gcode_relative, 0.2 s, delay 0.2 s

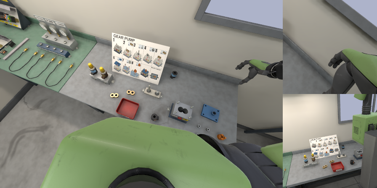R 537 -474 1156, 4 1 -100, 100 0 4, 82, tips 15 -3 124, 23 93 126, 6 96 125, -10 40 66. Head 11 67. Camera 109 11 1648, 39 7 -92, 19 -98 0

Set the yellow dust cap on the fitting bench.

G91 G1 X-13.4 Y23.2 Z0.7 A1.4 B-7.7 C-2.0 S47.0
M100 (thumb) 0.0 7.8 0.1
M100 (index) 0.1 -3.8 0.3
M100 (middle) 0.0 -7.2 0.0
